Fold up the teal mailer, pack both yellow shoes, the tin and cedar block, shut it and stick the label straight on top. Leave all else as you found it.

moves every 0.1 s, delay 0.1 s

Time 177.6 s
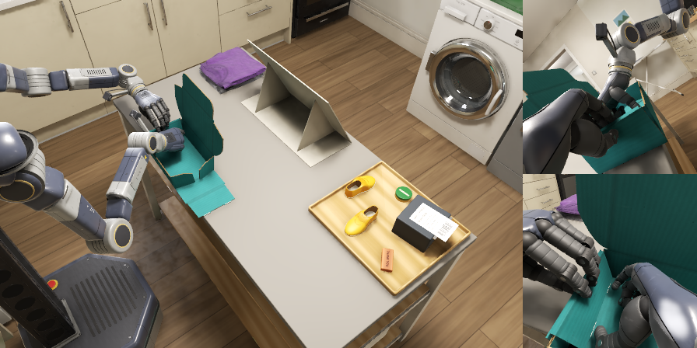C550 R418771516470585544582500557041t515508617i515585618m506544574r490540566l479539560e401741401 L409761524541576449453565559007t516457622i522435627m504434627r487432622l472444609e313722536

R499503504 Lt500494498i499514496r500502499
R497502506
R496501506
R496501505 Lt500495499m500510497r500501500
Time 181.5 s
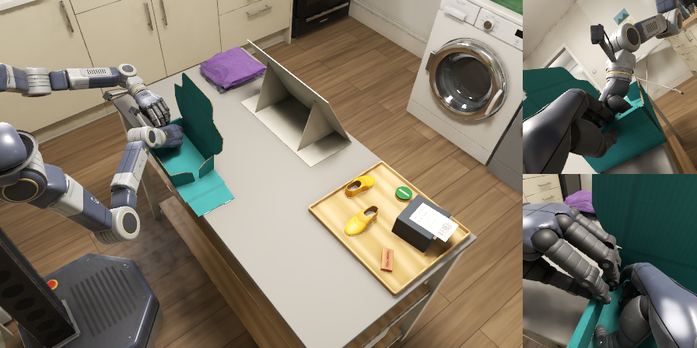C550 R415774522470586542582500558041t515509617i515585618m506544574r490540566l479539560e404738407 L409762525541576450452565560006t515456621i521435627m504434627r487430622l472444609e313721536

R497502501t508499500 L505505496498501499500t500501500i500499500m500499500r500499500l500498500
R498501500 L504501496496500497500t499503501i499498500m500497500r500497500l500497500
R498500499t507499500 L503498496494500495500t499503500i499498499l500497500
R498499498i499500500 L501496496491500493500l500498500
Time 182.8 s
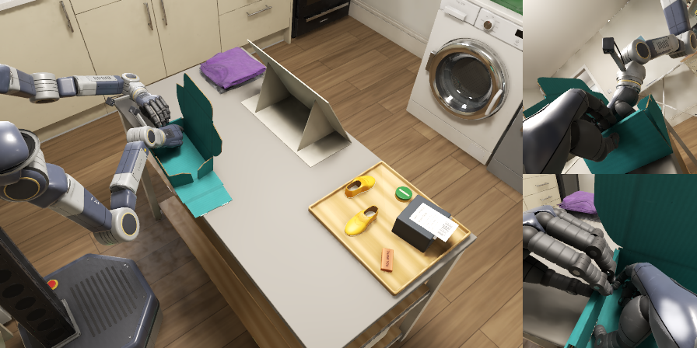C550 R415774522471586543583500556041t516509617i515585618m506544574r490540566l479539560e403739406 L410759525550558436464581545015t515462622i520432627m504433627r487435622l473441609e319725533

L501498500499504500500t500507502
L501497502499505499500t500507502i500510499m500509498r500506500
L500498502t501498500i500504499m500502499r500506499l500502500
Rt500501500i501500500 L499499501t501493498
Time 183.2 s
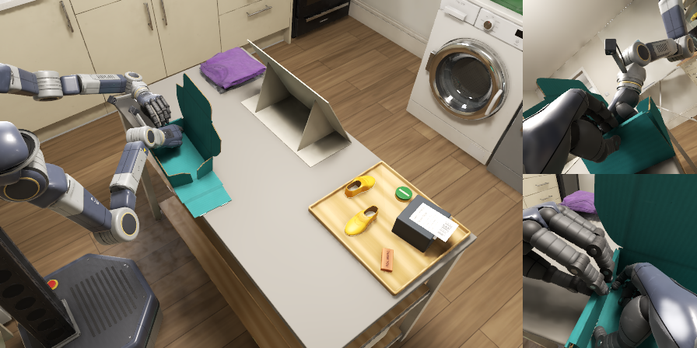C550 R415774522471586542583500556042t516507617i515585618m506544574r490540566l479539560e403739406 L410759526547557433466582547012t515468624i521441626m504441626r487441622l473442609e323722534

Rt499501500 L498500500t501492498i500504498m500502499r500504500l500503500
Ri500501500 L498500500501500501500t500495499m500503499
L499502500503500502500i499505498r501502499e500496505
L500504499504500503500t500498500i499503499r501502499
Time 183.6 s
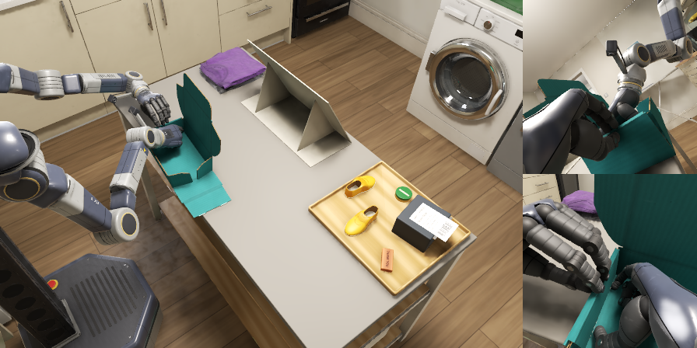C550 R415774522471586542583500556042t515508617i515585618m506544574r490540566l479539560e403739406 L410759526547558434466581547004t516461623i521443625m504442625r487445622l473445609e323722535

L500505498505500504500
R499500501 L500507498506500505500r500501500
L500509498507500505500
R499500501 L500510498507500506500
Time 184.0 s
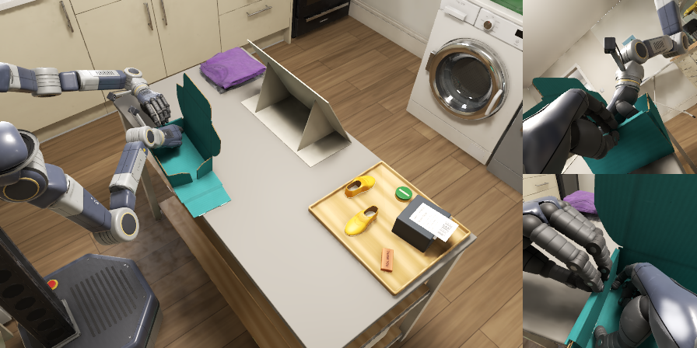C550 R414774522471586542583500556042t515508617i515586618m506544574r490540566l479539560e403739407 L410759526545564438463576553004t516460623i521442625m504440625r487444622l473445609e320721536

L501511497506500506500i500504499
R500499501i501499500 L501513497506500506500
Lr500502499
R501500500 L501500500500500500500
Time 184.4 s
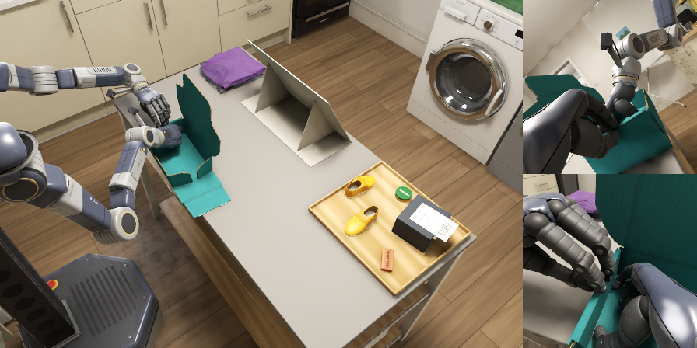C550 R414774522471586542583500556042t515508617i514586618m506544574r490540566l479539560e404739407 L410759527542571443460571558005t516460623i521440626m504439626r487442622l473445609e319720537

hold
Li500505499
Lt500499500i500504499l500501500
hold
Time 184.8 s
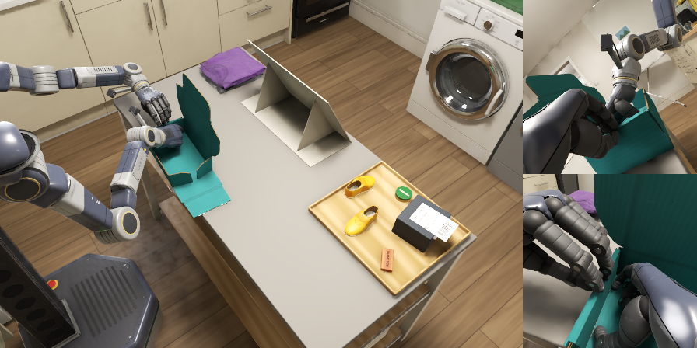C550 R415774523471586542583500556041t515508617i515585618m506544574r490540566l479539560e404739407 L410758527543570442461572558003t516459623i521443625m504442625r487445621l473445609e319720537

L499502498
R499500499 L499508497502500503500
R497499499 L499516495504500505500
R497498499 L498519495505500506500
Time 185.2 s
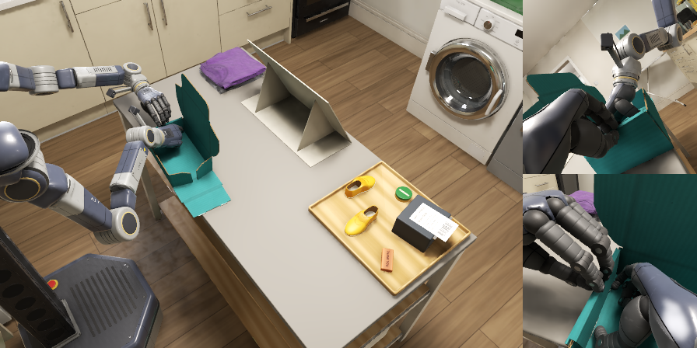C550 R414774522471586543583500556042t515508617i515585618m506544574r490540566l479539560e403739407 L410759527542571443460571558003t516459623i521442625m504441625r487444621l473446609e318720537

hold
Lr501501500
hold
Ri501500501
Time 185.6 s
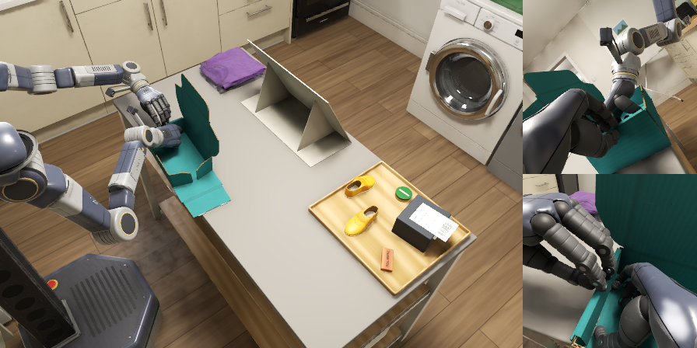C550 R414773522471586543583500556042t515508617i515585618m506544574r490540566l479539560e403739407 L410759527541573445458569560005t516459623i521440626m504438626r487441622l473446609e318720537

L499518494
hold
Ri501501500 Lr500502499
hold
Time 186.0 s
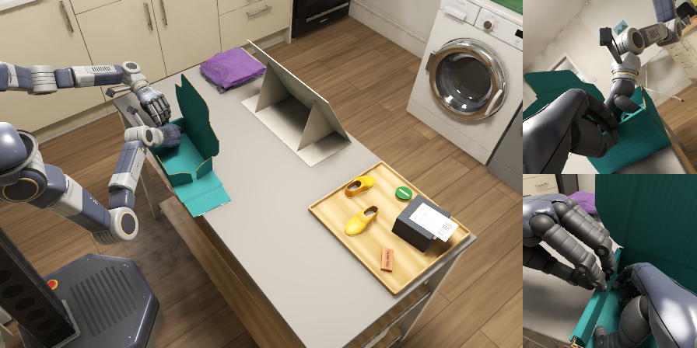C550 R414773522471586543583500556041t515508617i515585618m506544574r490540566l479539560e403739407 L410759527542573445458569559006t516459623i521439626m504438626r487441622l473446609e318720537

hold
Lr500501500
hold
hold
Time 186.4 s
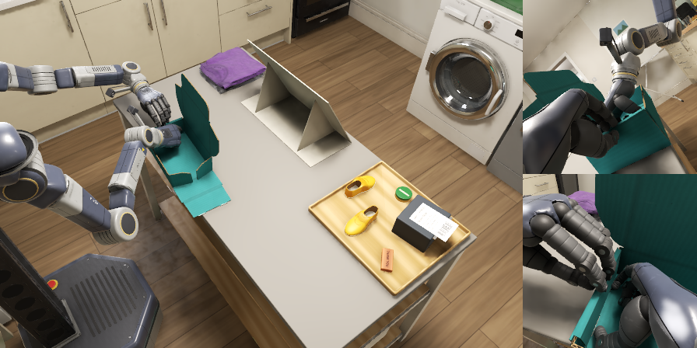C550 R414773522471586542583500556042t515508617i515585618m506544574r490540566l479539560e403739407 L410759527541573445458569559006t516459623i521439626m504438626r487441621l473446609e318720537

hold
hold
Ri501501500
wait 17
Ri501502501
hold
hold
hold
hold
hold
Ri502502500
hold
hold
Ri501502500
hold
hold
hold
hold
hold
hold
hold
hold
hold
hold
Ri500502500
hold
hold
R500500501 Lr501501500
hold
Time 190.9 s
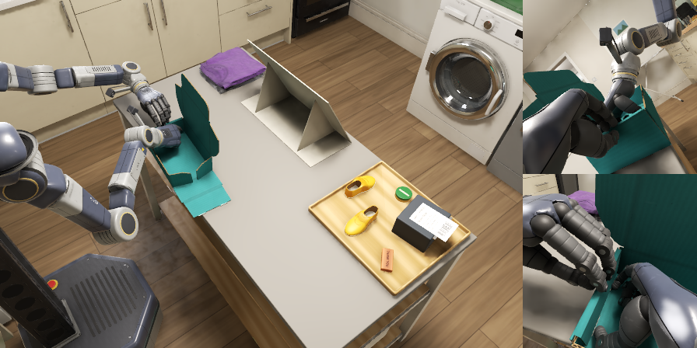C550 R414773522471586542583500556042t515508617i515585618m506544574r490540566l479539560e403739407 L410759527541573445458569559006t516459623i521439626m504438626r487441621l473446609e318720537

hold
Ri501501500 Lr500501500
hold
Lr500501500
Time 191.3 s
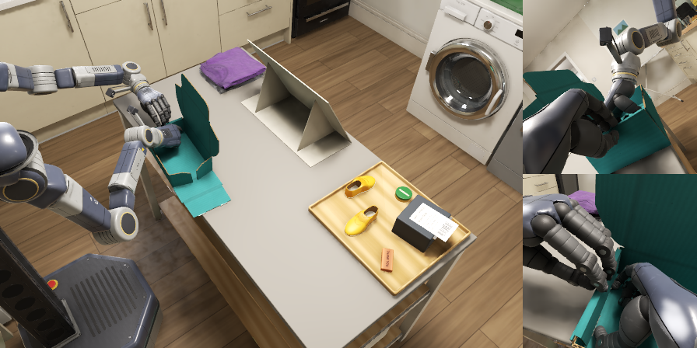C550 R414774522471586542583500556042t515508617i515585618m506544574r490540566l479539560e403739407 L410759527541573445458569559006t516459623i521439626m504438626r488440621l473446609e318720537

hold
Ri502501500
hold
hold
hold
hold
hold
Ri501501501
hold
hold
hold
hold
hold
hold
hold
hold
hold
hold
hold
hold
hold
Ri501502500
hold
hold
hold
hold
hold
hold
hold
hold
hold
hold
hold
hold
Ri501501500
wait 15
Ri501501501
hold
hold
hold
Ri501502500
hold
hold
hold
hold
hold
hold
hold
hold
hold
hold
hold
hold
Ri502502500
hold
hold
hold
Ri501502500
hold
hold
hold
hold
hold
hold
hold
hold
Ri501501501
hold
hold
hold
hold
R504491495500501500500t500496505i501508507 L498504497t500503500i500505498m500503499r500498500l499497501
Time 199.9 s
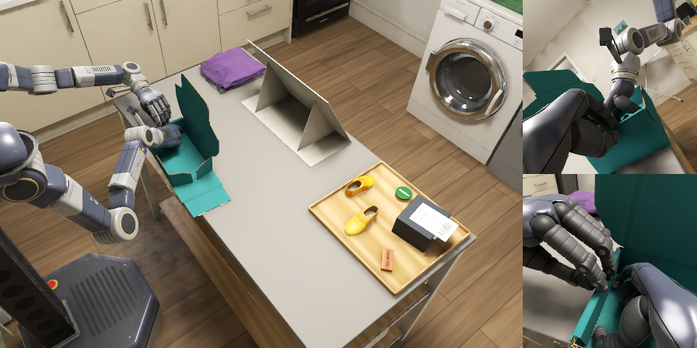C550 R414774522471586542583500556042t515508617i515585618m506544574r490540566l479539560e403739407 L410759527541573445458569559006t516459623i521439626m504438626r488440621l473446609e318720537

R508482489500503500500t500491507i502514508 L497493499t499515502i500493500m500493500r500489501l498487502e494494506
R510479485500503500500t498492506i501509506 L496482500501499503500t499528502i500480500m501485500r500482501l498474502
R508478483501503500500t500495503i499502501 L496475502500495504500t499529501i500481500m501480500r500478500l500473500
R507477481502502500500t503497501 L496479501500487508500t500520500i500482500
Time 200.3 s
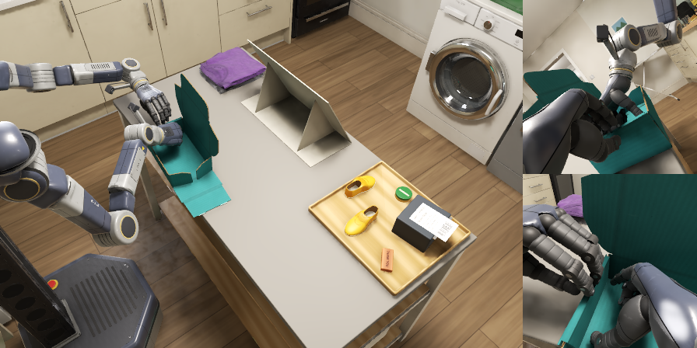C550 R417766518473586544585500552057t514499624i517598626m506544574r490540566l479539560e402740403 L409755528539575446455566560035t515477625i521427626m504428626r488427623l470427612e313718539

R508476481502500501500t502498500i499499499 L498485500500479512500m500490500r500491499l502490498e464500498
R509477481502500502500t500499499 L499487500499475514500i500495500e463498498
R510477481503500502500t498500500 L500488500499475514500e467493501
R511480480503500502500t499500500 L501490499499475514500l500498499e472486505
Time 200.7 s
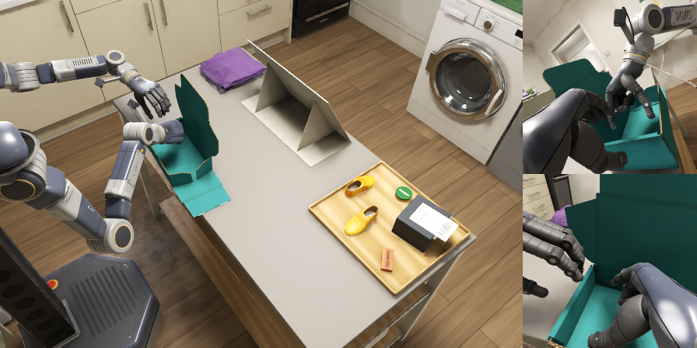C550 R421756510472584547586500551057t516498624i515596625m506544574r490540566l479539560e400742398 L408748529539582458427556540061t515491624i521415626m504416626r488414622l472412610e297717539

R512484478503500502500 L501492498500475514500
R511491478503500502500 L501495497500476513500
R511496478503500501500 L502497496499478512500l500501500
R511498481502499501500e491503490 L503498495499481510500e508443527
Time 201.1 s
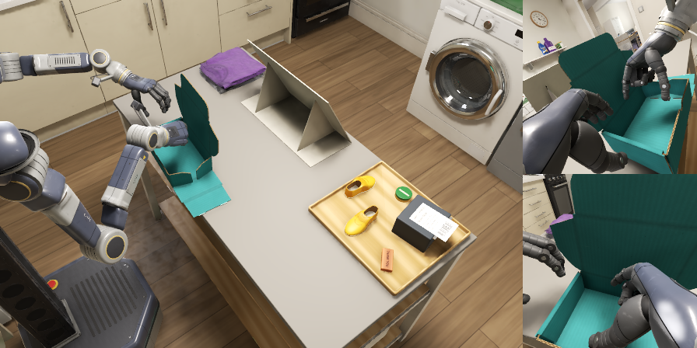C550 R426750501470580551586500551058t515498624i515596625m506544574r490540566l479539560e394743393 L409746529534589471408538510062t515492624i521415626m504415626r488414622l472411609e291703546

R509499484502499501500e495502492 L503499496499485508500
R508499486502500501500e494502494 L502499496499487507500e516458515
R507499487e492502496 L502499495499488506500e510488505
R508499485501500501500e491501496 L502498495499486508500e506517497
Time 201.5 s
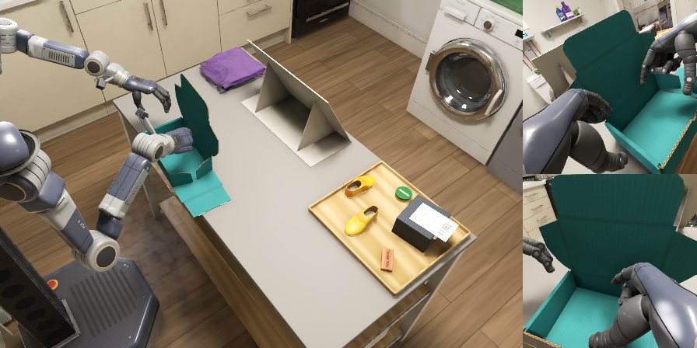C550 R430749495468578553586500552058t515498624i515596625m506544574r490540566l479539560e391744390 L410746528528593477404527489062t515492624i521415626m504415626r488414622l473412609e296686553

R510498479502500502500e488502495 L503499496499480511500e511531494
R513498474503500502500e486503495 L504499496500476513500
R516499473504500502500 L506500495501476513500
R517502473503500502500 L510503488501480511500
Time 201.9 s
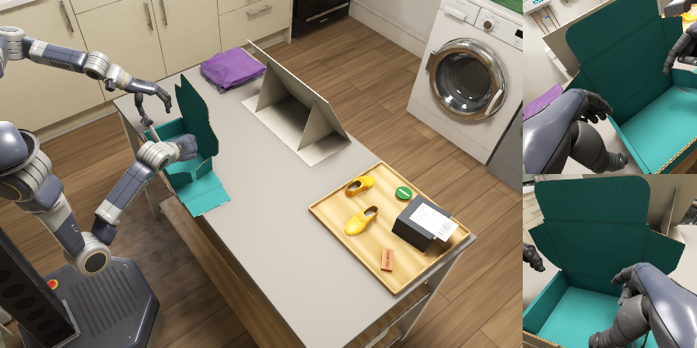C550 R435749486466576556586500551058t515498624i515596625m506544574r490540566l479539560e385745388 L411746526519597483409511461062t515492624i521415626m504415626r488414622l473412609e304697551

R517508472503500502500 L516509475501489507500
R517512471503500502500 L520514466502497503500e543511492
R518514470503500501500 L522516463502500501500e542511489
R515512474502500501500 L518514468502500501500e535510489
